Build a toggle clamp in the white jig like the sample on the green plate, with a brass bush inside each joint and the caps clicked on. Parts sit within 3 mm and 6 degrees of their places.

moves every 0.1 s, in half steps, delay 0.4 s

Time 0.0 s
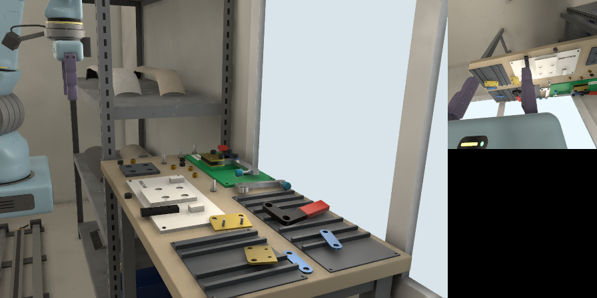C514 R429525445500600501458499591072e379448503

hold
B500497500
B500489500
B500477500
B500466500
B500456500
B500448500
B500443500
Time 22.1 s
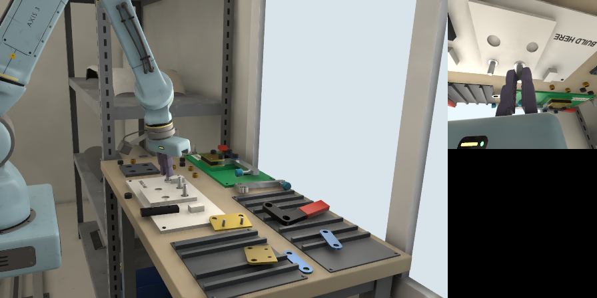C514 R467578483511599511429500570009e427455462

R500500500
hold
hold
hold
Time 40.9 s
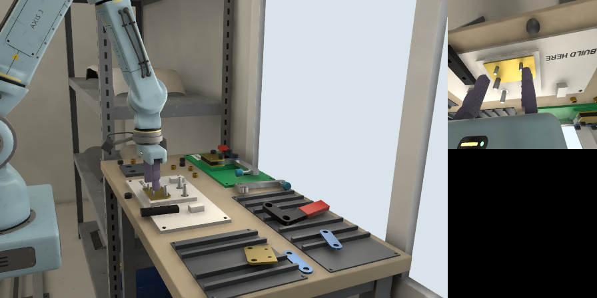C514 R460579484500600499451501587053e426456466

R610502430499458498500
R609502433500458500500
R610502430500458500500
R610502430499460498500
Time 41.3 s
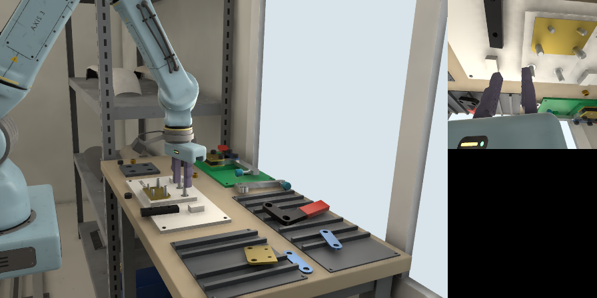C514 R485577468500600499426500567031e439461455

R612502432499458498500
R612502432500458500500
R609502433500460500500
R609504433502460499500
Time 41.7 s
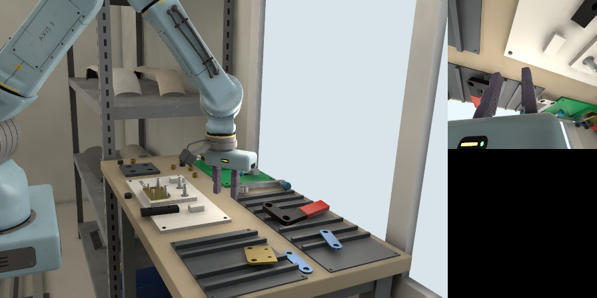C514 R506578455500600500410500544031e452469444

R603508436502460499500
R597514438499462498500
R573524454499470498500
R545532474500480500500
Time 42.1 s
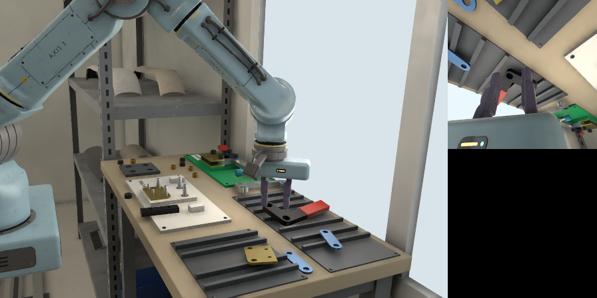C514 R530578441500600500401500514031e464484432

R520522491500490500500
R508508498
R500500500
hold
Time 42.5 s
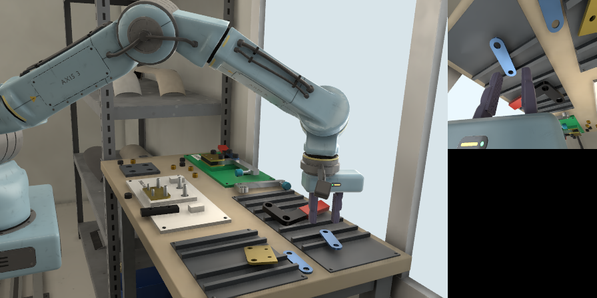C514 R548582429500600501401500489031e474500427

hold
R501506504
R504516507500502500500
R504522507
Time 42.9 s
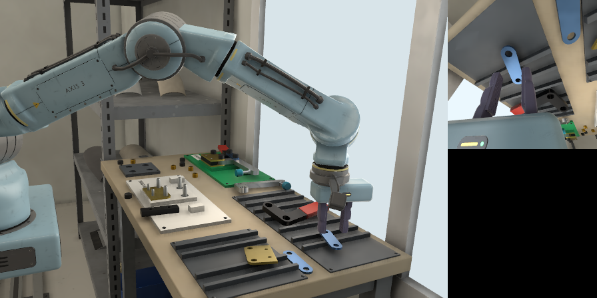C514 R550584428500600501401500487031e475501426

R501522504500502500500
R500514500
R500506500
hold
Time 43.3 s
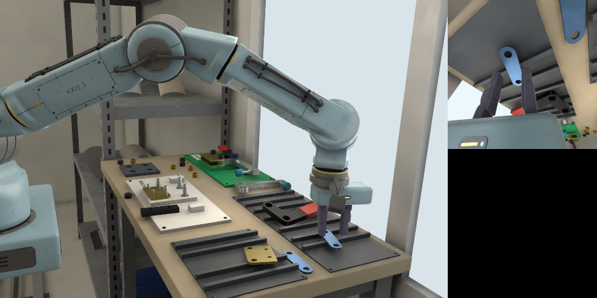C514 R550587429500600501401500487031e476503427

R500500500500500500469
R500500500
hold
hold
